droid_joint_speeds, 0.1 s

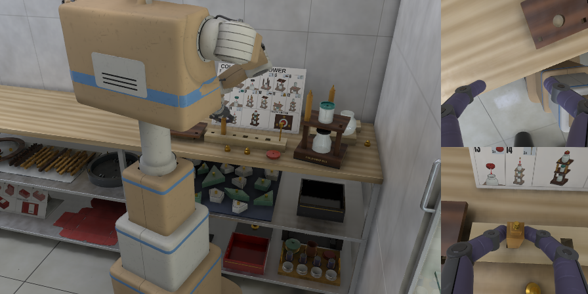R joints 68 -8 -125 68 -25 -49 -130, 473 17 104, 68 19 -71, 27 -96 0, 13, tips 0 -15 146, 0 15 146. L joints 106 56 -117 128 -71 -7 -115, 323 332 257, 11 -1 -99, -8 -100 0, 73, tips 0 45 146, 0 -44 147. Torso joints 646. Base. Camera -851 -753 838, 75 44 -49, 51 -86 0

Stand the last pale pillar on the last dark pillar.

[0.18, 0.12, 0.22, 0.34, -0.30, -0.13, 0.11, 1.00, 0.000, 0.010, -0.006, 0.000, 0.000, 0.000, 0.00, 0.00, 0.00, 0.00, 0.00, 0.00, 0.00, 0.42, 0.000, 0.000, 0.000, 0.000, 0.000, 0.000, 0.000, 0.000, 0.000, 0.00]
